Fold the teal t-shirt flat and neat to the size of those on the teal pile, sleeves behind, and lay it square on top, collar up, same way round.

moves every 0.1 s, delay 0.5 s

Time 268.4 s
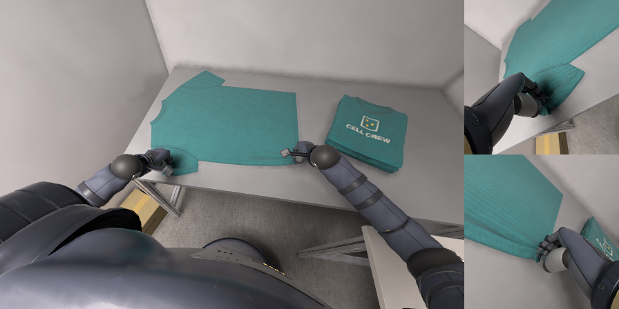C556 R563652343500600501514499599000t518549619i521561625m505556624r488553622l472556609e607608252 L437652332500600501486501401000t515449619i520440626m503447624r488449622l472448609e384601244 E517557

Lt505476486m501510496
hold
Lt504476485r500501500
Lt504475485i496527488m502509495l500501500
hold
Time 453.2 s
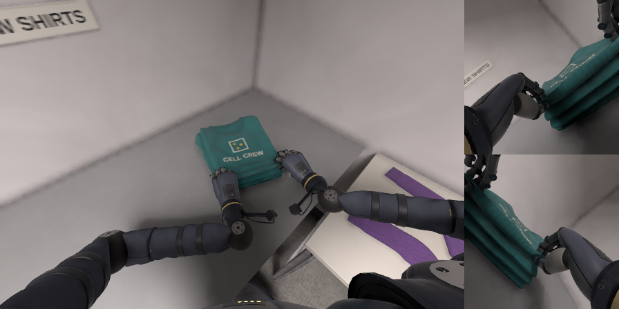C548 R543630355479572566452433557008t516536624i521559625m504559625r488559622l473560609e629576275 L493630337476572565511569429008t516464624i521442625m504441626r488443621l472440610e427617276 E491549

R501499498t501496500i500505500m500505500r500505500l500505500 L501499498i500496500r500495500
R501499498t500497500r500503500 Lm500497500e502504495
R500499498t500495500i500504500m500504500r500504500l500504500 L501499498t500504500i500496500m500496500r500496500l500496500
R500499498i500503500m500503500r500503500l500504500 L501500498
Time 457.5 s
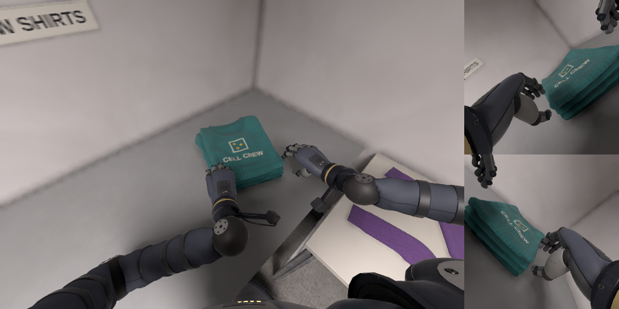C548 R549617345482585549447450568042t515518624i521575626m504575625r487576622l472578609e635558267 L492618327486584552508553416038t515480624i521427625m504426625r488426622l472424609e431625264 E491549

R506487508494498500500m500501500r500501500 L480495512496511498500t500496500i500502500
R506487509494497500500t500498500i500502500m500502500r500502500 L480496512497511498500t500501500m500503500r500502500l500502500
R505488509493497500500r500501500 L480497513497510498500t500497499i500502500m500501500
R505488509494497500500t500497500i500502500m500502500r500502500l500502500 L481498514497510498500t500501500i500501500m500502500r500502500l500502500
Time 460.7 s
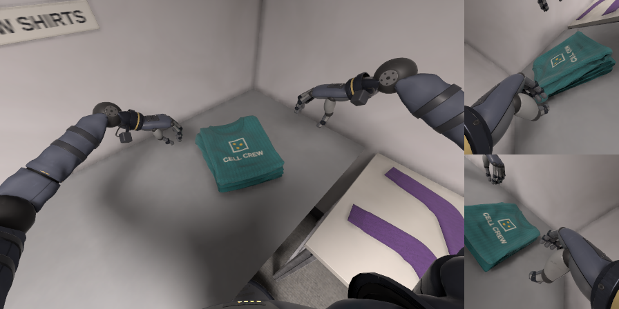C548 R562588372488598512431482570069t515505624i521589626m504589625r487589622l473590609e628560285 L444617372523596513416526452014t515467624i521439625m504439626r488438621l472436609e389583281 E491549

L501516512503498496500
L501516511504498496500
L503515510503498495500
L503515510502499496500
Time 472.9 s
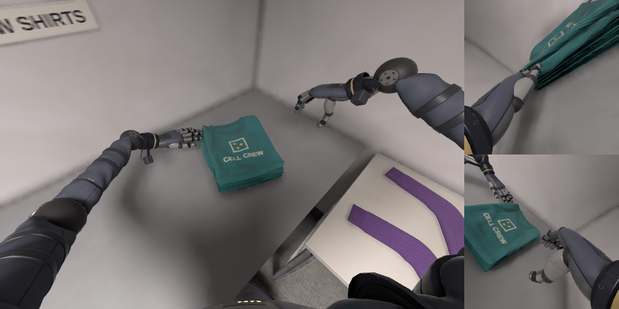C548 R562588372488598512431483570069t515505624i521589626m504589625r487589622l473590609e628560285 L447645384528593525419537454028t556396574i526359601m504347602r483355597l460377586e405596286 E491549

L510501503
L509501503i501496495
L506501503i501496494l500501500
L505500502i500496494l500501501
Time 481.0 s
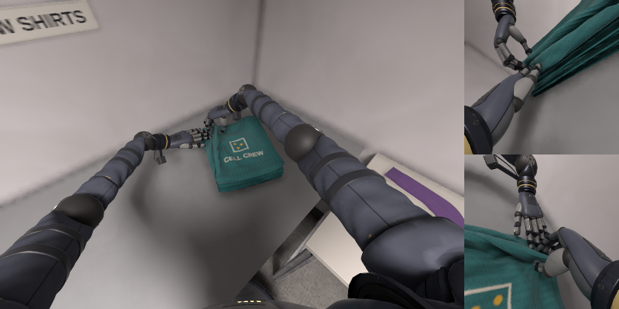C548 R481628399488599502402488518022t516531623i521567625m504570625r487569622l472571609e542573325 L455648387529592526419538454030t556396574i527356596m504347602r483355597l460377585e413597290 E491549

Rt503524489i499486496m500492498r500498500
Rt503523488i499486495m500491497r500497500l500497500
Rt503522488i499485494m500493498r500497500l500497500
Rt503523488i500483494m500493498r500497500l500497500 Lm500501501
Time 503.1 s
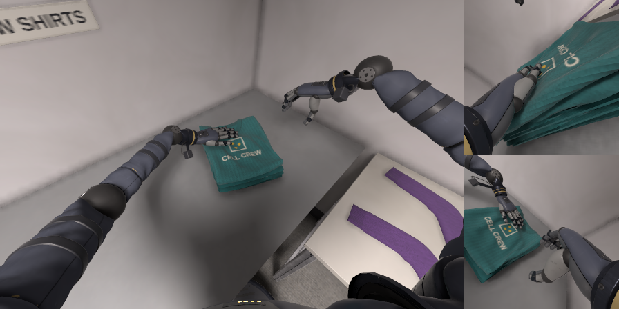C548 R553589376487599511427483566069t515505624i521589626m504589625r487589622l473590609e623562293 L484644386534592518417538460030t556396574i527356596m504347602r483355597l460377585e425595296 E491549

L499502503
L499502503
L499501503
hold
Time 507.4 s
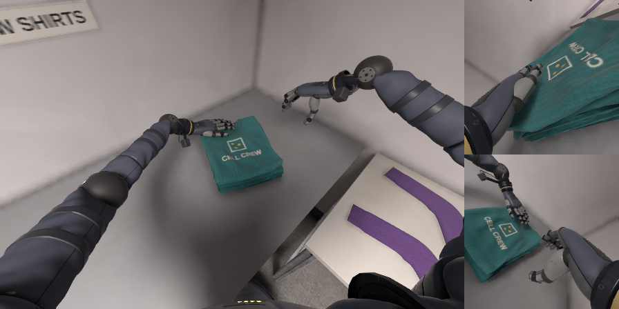C548 R553589376487599511427483566069t515505624i521589626m504589625r487589622l473590609e623562293 L480636391529594517416534457030t556396574i527356596m504347602r483355597l460377585e426589300 E491549

L472488485498499503500
L472489485498499502500
L472490485498499502500
L472491484497499502500
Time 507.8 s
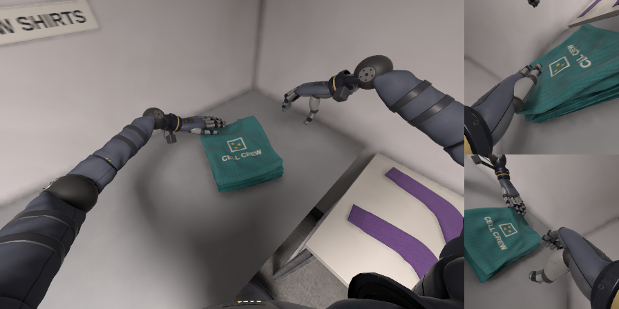C548 R553589376487599511427483566069t515505624i521589626m504589625r487589622l473590609e623562293 L468628385524596515415529456030t556396574i527356596m504347602r483355597l460377585e410586295 E491549

L472492484498499502500
L472493483498499502500
L475495485498500502500e482492486
L480496488498500501500
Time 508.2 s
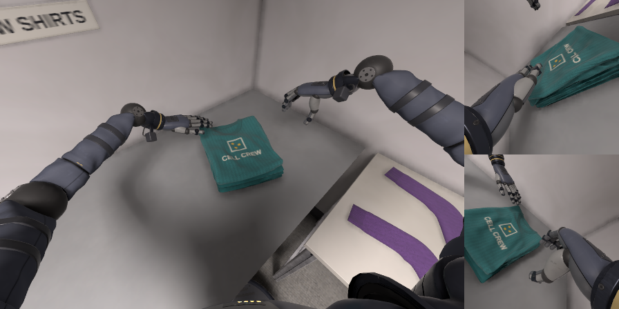C548 R553589376487599511427483566069t515505624i521589626m504589625r487589622l473590609e623562293 L455623378520597513414524454030t556396574i527356596m504347602r483355597l460377585e399584289 E491549

L485497491499500501500
L489499493499500501500
L495500496
hold
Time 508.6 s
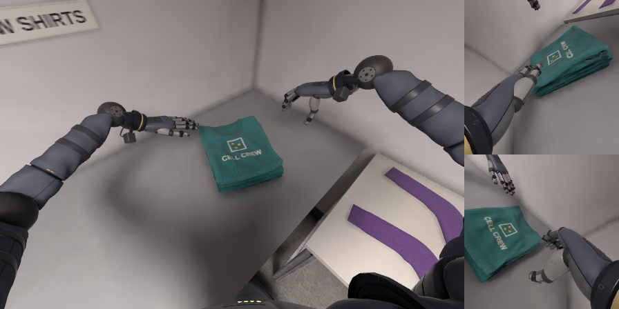C548 R553589376487599511427483566069t515505624i521589626m504589625r487589622l473590609e623562293 L442619371517598511415520452030t556396574i527356596m504347602r483355597l460377585e389582282 E491549

L500500500
hold
hold
hold
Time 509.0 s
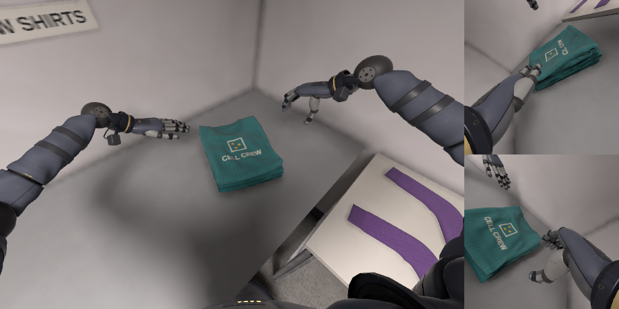C548 R553589376487599511427483566069t515505624i521589626m504589625r487589622l473590609e623562293 L436618367515598509414518451030t556396574i527356596m504347602r483355597l460377585e384580278 E491549

R499503505500501500500
R499508511500503500500t500501500r500499500l499500500
R498513518499504501500t500505500i500498500m500498500l499500500e492501511
R498516523498505501500t500503500i500497500m500497500r500498500l500499500e489503514
R497519528498507501500t500507500i500496500
R497523531497508501500t500501500m500497500r500498500l500500499
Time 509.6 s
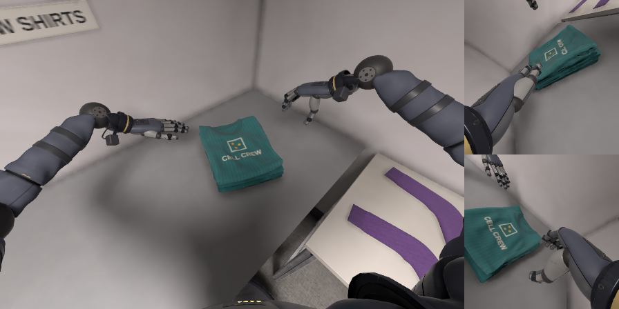C548 R553589376487599511427483566069t515505624i521589626m504589625r487589622l473590609e623562293 L435618366515599508414517451030t556396574i527356596m504347602r483355597l460377585e384580277 E491549

R497523532497508501500t500505500i500498500r500497500l499501499
R496523531498509502500t500510499i500494500m500496500r500496500l499500499
R496523528498509502500t500502500i500499500m500499500l499501499
R496522526498509501500t500507500i500495500m500497500r500497500l499500498
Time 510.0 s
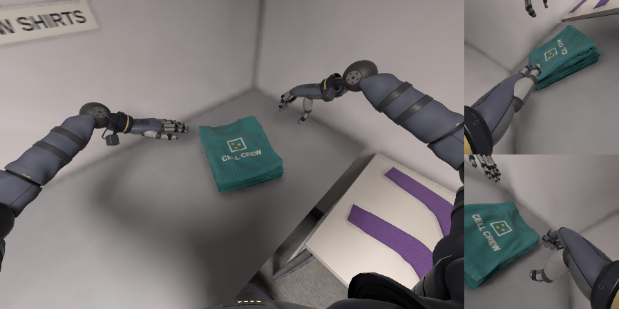C548 R552595385487599510432484571064t515508625i521587626m504587625r487588622l473587610e619564298 L435618366515599508414517451030t556396574i527356596m504347602r483355597l460377585e384580277 E491549

R495520524498509501500t500496500i499500500l499501499
R495519522498508501500t500498500i500498500m500496500r500497500l500504498
R496519520497508501500t500497500l500500499
R496519518497509501500t500501500i500498500m500497500r500497500l500498499
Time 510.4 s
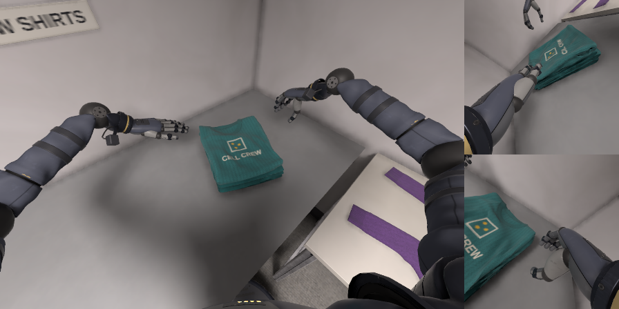C548 R550605399485599507442486580052t515516624i521582626m504584625r487584622l473583611e610568306 L435618366515599508414517451030t556396574i527356596m504347602r483355597l460377585e384580277 E491549

R495517515498508501500t500505500i500498500m500499500l500496500
R495516513498507501500t500501500i500499500
R495516511498506501500i500499500m500499500
R495516510499505501500t500499500l500499500
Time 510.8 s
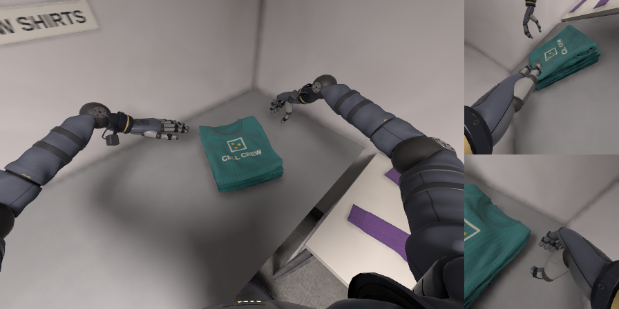C548 R548615409484599504453489587051t515514624i521580626m504581625r487581622l473585610e600572313 L435618366515599508414517451030t556396574i527356596m504347602r483355597l460377585e384580277 E491549

R495515509499505501500
R494514508498504501500
R493514506498504501500
R493513505499504501500t500501500i500499500r500499499
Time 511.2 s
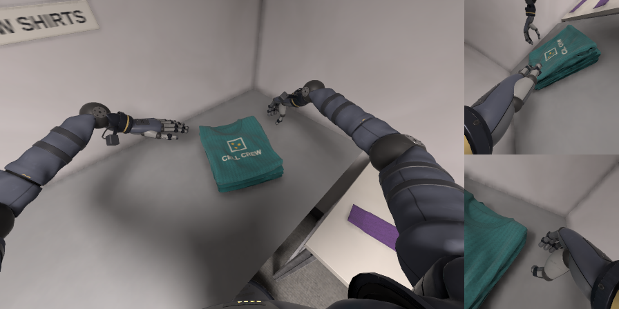C548 R546622416482598502464492593047t515517624i521579626m504579625r487579622l473581609e591574317 L435618366515599508414517451030t556396574i527356596m504347602r483355597l460377585e384580277 E491549

R495511503499504500500m500499500
R495508501499503500500r500499500
R496506500499502501500
R498504500499502501500
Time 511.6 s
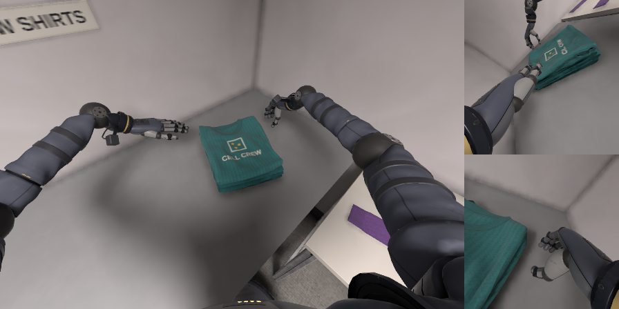C548 R543629419480598500470494595047t515516624i521578626m504578625r487579622l473580609e584576320 L435618366515599508414517451030t556396574i527356596m504347602r483355597l460377585e384580277 E491549

R499502500
hold
hold
hold
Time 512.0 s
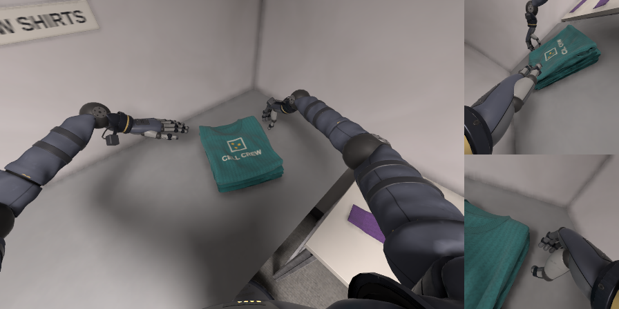C548 R540634420480598499475496597046t515517624i521577626m504577625r487578622l473580609e579577322 L435618366515599508414517451030t556396574i527356596m504347602r483355597l460377585e384580277 E491549

R500500499
R499501499
R497503499
R496503499e500498501
R495503498
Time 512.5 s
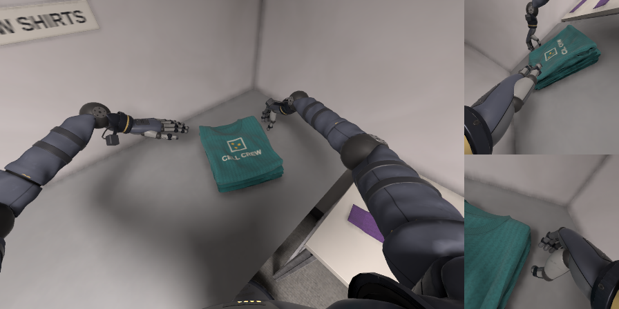C548 R540634420479598499477496597045t515517624i521577626m504577625r487578622l473580609e578578322 L435618366515599508414517451030t556396574i527356596m504347602r483355597l460377585e384580277 E491549

R495502498
R494502497
R493500497
R493499497
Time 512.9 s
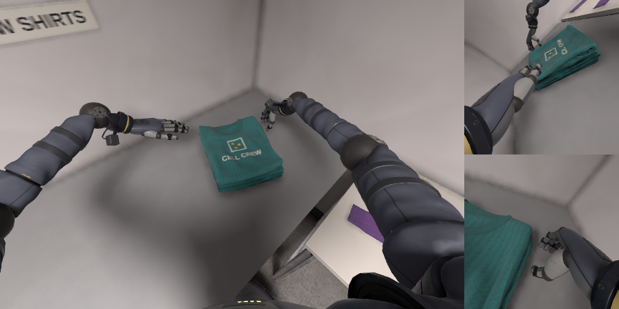C548 R539635420479598499476496597045t515517624i521577626m504577625r487578622l473580609e578578322 L435618366515599508414517451030t556396574i527356596m504347602r483355597l460377585e384580277 E491549

R493499497
R493498497
R493498498
R493498498
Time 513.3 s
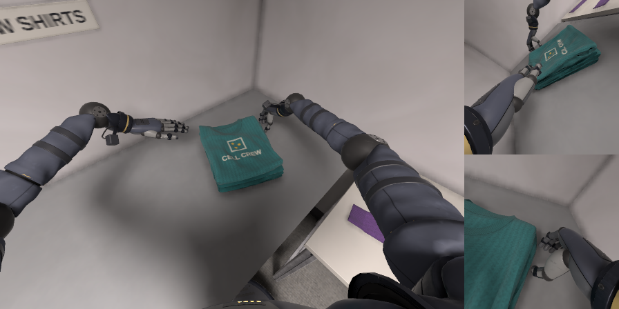C548 R537636419479598499476496597045t515517624i521577626m504577625r487578622l473580609e578578322 L435618366515599508414517451030t556396574i527356596m504347602r483355597l460377585e384580277 E491549

R493498497
R494497497t501499500
R493497498t502499500
R494498498t503499500
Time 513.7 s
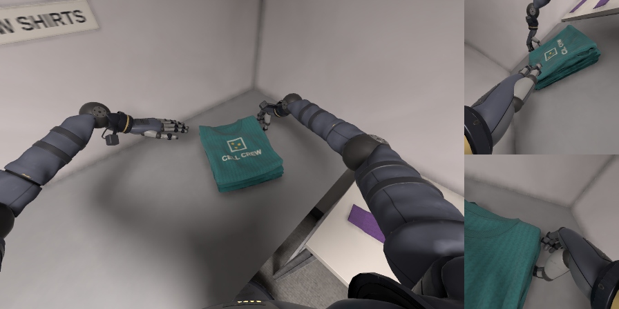C548 R533635418479598499477496597045t515517624i521577626m504577625r487578622l473580609e579578321 L435618366515599508414517451030t556396574i527356596m504347602r483355597l460377585e384580277 E491549

R495498499
R497498499t501500500
Rt499500500
hold
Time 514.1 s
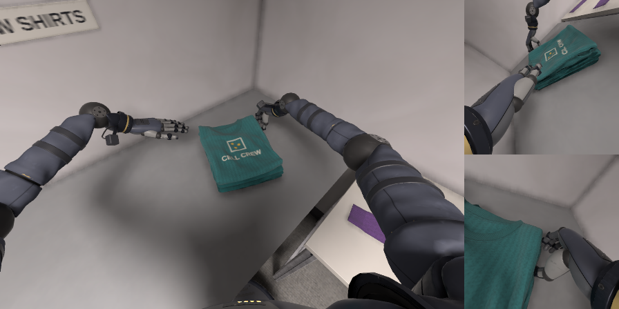C548 R531634417479598499476496597045t513517624i521577626m504577625r487578622l473580609e579578321 L435618366515599508414517451030t556396574i527356596m504347602r483355597l460377585e384580277 E491549

R500499500
hold
Rt501500500
hold
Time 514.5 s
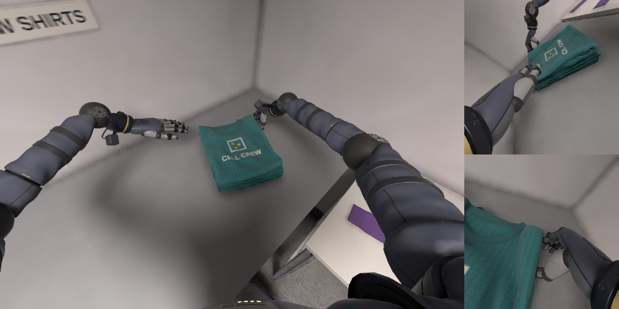C548 R529634416479598499476496597046t515516624i521577626m504577625r487578622l473580609e579577321 L435618366515599508414517451030t556396574i527356596m504347602r483355597l460377585e384580277 E491549

hold
R502500501
R504500502500499500500
R505500502
R507500502
R510500503
R511500504
R511500504
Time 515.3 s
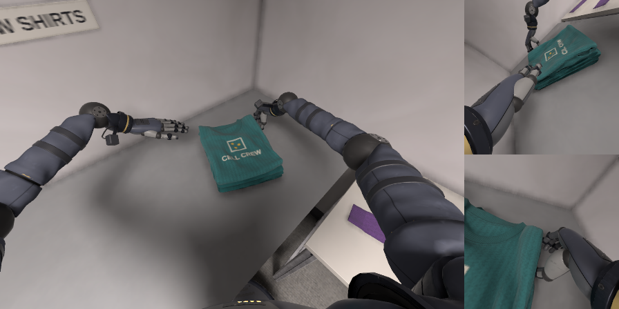C548 R529634416479598499476496597046t515516624i521577626m504577625r487578622l473580609e579577321 L435618366515599508414517451030t556396574i527356596m504347602r483355597l460377585e384580277 E491549

R510499503t500499500i500501500m500501500r500501500l500501500
R510497502500499499500
R511494501501498498500t500498500i500502500m500502500r500502500l500502500
R512488499502497498500i500502500m500502500r500502500
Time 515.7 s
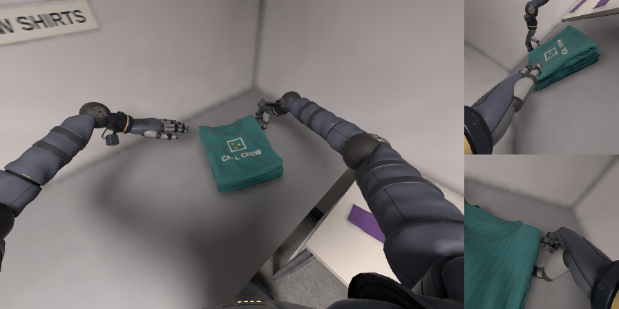C548 R532634418479598498476496597046t515516624i521577626m504577625r487578622l473580609e579577322 L435618366515599508414517451030t556396574i527356596m504347602r483355597l460377585e384580277 E491549

R513482497503496498500t500497500i500503500m500503500r500503500l500503500
R513476495503496498500l500502500
R511474493503496498500t500496500i500503500m500503500r500503500l500503500
R509476491503496498500e522488493
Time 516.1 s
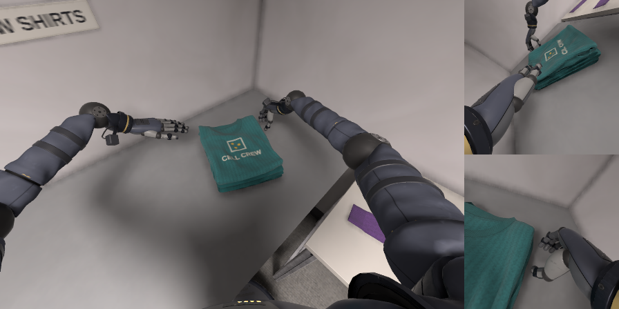C548 R537633419479598498475497597047t515516624i521578626m504578625r487578622l473581609e579577322 L435618366515599508414517451030t556396574i527356596m504347602r483355597l460377585e384580277 E491549

R507479490502496499500t500496500i500504500m500503500r500504500l500503500
R506480488502495499500m500503500
R506482487502495498500t500497500i500503500m500504500r500504500l500503500
R507482485503495498500t500497500i500503500l501501500
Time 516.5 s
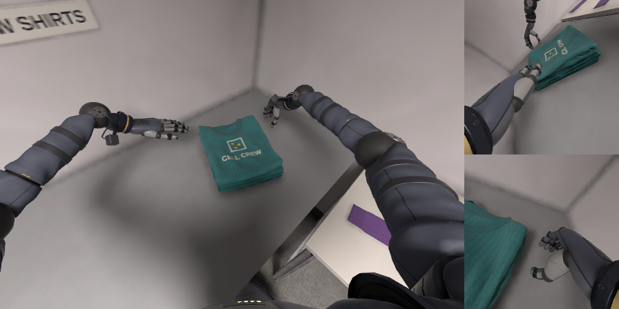C548 R542627418482598501470494595051t515514624i521580626m504580625r487581622l472583609e586575320 L435618366515599508414517451030t556396574i527356596m504347602r483355597l460377585e384580277 E491549

R507483484503495499500t500496500i500503500m500504500r500503500l500503499
R507486485502496499500i500503500
R505489487501496499500r500502500l500502500
R504492491501497499500l501499500
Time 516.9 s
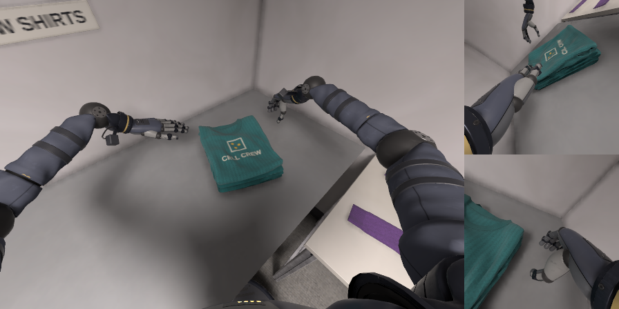C548 R546616414485599505463490592060t515509624i521584626m504584625r487585622l472587609e595571317 L435618366515599508414517451030t556396574i527356596m504347602r483355597l460377585e384580277 E491549

R503495494501498500500l501499500
R502497496l500501500
hold
hold
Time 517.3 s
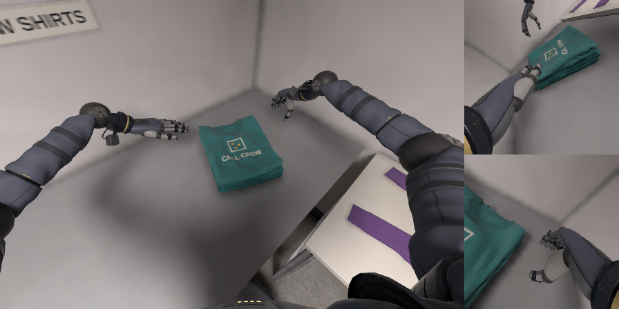C548 R549609408487599508457487589067t515506624i521588626m504588625r487588622l472590609e603568312 L435618366515599508414517451030t556396574i527356596m504347602r483355597l460377585e384580278 E491549

R499500500
Rt500499500i500501500m500501500r500501500l500501500 L500499499
R502498497500499499500 L500498496500499500500
R504496493t500497500i500503500m500503500r500503500l500502499 L499496492500498500500
